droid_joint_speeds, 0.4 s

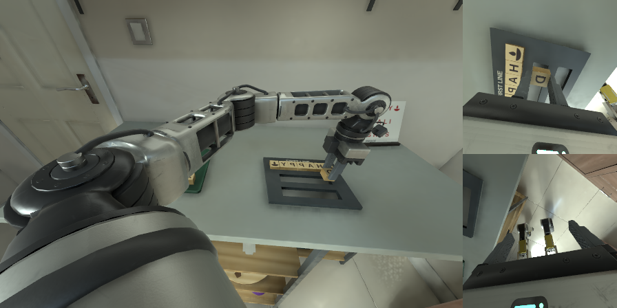R joints 104 36 -80 107 -73 104 -105, 387 -116 184, 0 0 -100, 0 -100 0, 110. L joints 88 27 -84 72 -93 95 2, 541 153 61, 0 0 -100, -68 -73 0, 33. Torso joints 341. Base. Head 52 37. Camera 94 68 387, 49 63 -61, 79 -62 0

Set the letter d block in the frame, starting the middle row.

[0.00, 0.00, 0.00, 0.00, 0.00, 0.00, 0.00, 0.00, -0.02, 0.00, -0.01, -0.01, -0.01, -0.02, 0.00, 0.82, 0.000, 0.000, 0.000, 0.000, 0.00, 0.00]
